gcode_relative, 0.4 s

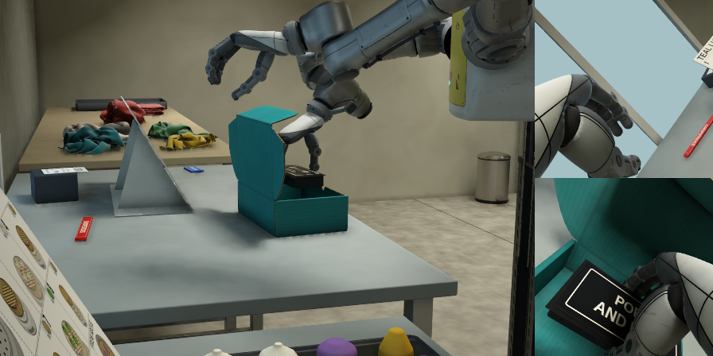R 502 125 890, 0 0 -100, 90 43 0, 67, tips 12 10 134, 26 93 136, 7 93 136, -10 94 132. L 622 383 1111, 56 0 -83, -81 21 -55, 34, tips 14 -26 134, 25 -76 135, 6 -76 136, -12 -76 131. Base. Camera 416 1770 1182, 9 -98 -18, -100 -9 0

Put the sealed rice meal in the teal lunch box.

T1 G91 G1 X10.2 Y5.7 Z-51.8 A-0.2 B0.2 C0.5 S51.6
T1 M100 (thumb) 1.0 1.1 -1.0
T1 M100 (index) 0.1 -1.1 -0.4
T2 G91 G1 X0.0 Y0.0 Z0.0 A0.0 B0.0 C0.0 S34.2
